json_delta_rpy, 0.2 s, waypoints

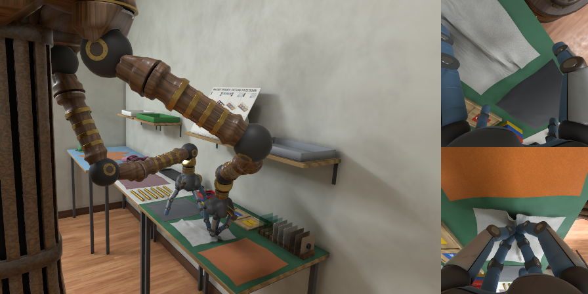R 592 -115 32, 3 20 -98, -61 78 14, 0, tips 0 -8 179, 15 3 177, 2 8 180, -10 2 178. L 595 103 68, 0 0 -100, -100 10 0, 195, tips 0 111 179, 146 0 158, 0 -109 179, -145 0 158. Base. Camera -209 -1042 627, 65 74 -17, 76 -65 5

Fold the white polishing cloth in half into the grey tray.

{"right": {"position": {"x": 0.1, "y": 0.0, "z": -0.2}, "thumb": {"thumb_x": 0.0, "thumb_y": 25.3, "thumb_z": -17.5}, "index": {"index_x": -31.4, "index_y": -3.3, "index_z": -21.8}, "middle": {"middle_x": -1.9, "middle_y": -36.2, "middle_z": -29.3}, "ring": {"ring_x": 33.8, "ring_y": -1.5, "ring_z": -25.3}}, "left": {"position": {"x": 0.0, "y": -0.5, "z": -0.3}, "grip": 0.98, "thumb": {"thumb_x": 0.0, "thumb_y": -8.7, "thumb_z": 0.0}, "index": {"index_x": 0.1, "index_y": 0.0, "index_z": 0.0}, "middle": {"middle_x": 0.0, "middle_y": 4.0, "middle_z": 0.0}, "ring": {"ring_x": -0.4, "ring_y": 0.0, "ring_z": -0.4}}, "base": {"forward": 0.1, "left": 0.1, "turn_left": 0.0}}
